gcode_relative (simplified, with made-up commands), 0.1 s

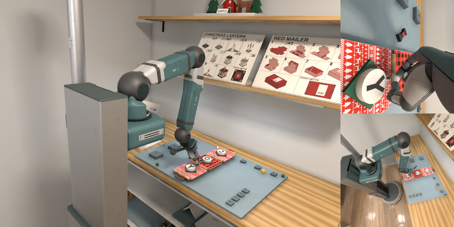R 481 -7 932, 24 -44 -86, 79 61 -9, 2, tips 18 33 107, 18 58 108, 7 43 68. Base. Camera -484 -718 1582, 68 66 -30, 71 -70 5

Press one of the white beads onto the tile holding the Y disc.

G91 G1 X0.1 Y0.0 Z-2.3 A0.0 B0.0 C0.0 S0.0
